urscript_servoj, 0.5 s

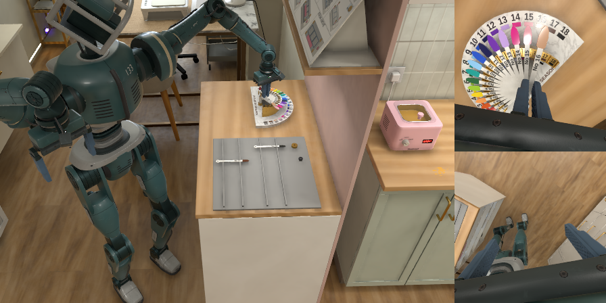R joints -15 132 41 98 -46 100 -147, 375 -300 506, 0 0 -100, 0 -100 0, 110. L joints 22 106 -75 76 126 -48 -61, 187 697 104, 0 0 -100, -33 -94 0, 7. Torso joints 489. Base. Camera 1137 -554 1191, -51 53 -68, 73 68 -1
servoj([-0.2697, 2.3049, 0.7154, 1.7181, -0.8105, 1.7415, -2.5574]) # right
rq_move(0) # right
servoj([0.3901, 1.8483, -1.3136, 1.3239, 2.1972, -0.8291, -1.0708]) # left
rq_move(239) # left
set_torso([0.489])
set_base([0.000, 0.000, 0.0000])

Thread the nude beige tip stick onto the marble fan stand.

servoj([0.3918, 1.8395, -1.3215, 1.3134, 2.2027, -0.8245, -1.0798]) # left
rq_move(255) # left
set_base([0.000, 0.000, -0.0001])
